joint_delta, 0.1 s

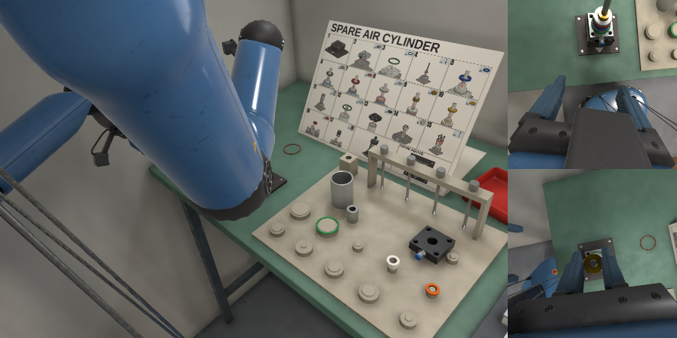R joints -32 19 83 22 -81 132, 494 146 983, 8 50 -87, 99 -16 0, 29. L joints 11 -29 126 17 -71 -36, 354 205 954, 46 -20 -86, -39 -92 0, 80. Torso joints 819. Base. Camera -8 -416 1431, 53 58 -61, 64 -75 -15

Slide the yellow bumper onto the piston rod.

R485480523459535604492 B500500500
